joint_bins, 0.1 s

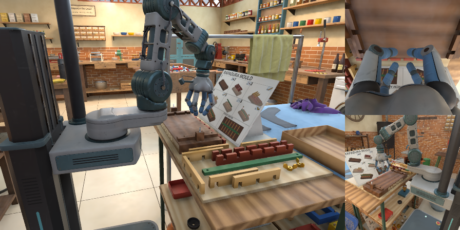R joints -4 -25 3 127 -2 55 -17, 458 151 897, -8 -2 -100, 67 74 -8, 40, tips 0 -30 158, 29 0 158, 0 29 158, -29 0 158. Torso joints 542. Base. Camera 123 -736 1187, 22 92 -31, 97 -23 -1

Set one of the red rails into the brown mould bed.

131 132 140 122 124 131 123 81 128 128 128 128 128 128 128 128 128 128 128 128 128 128 128 128
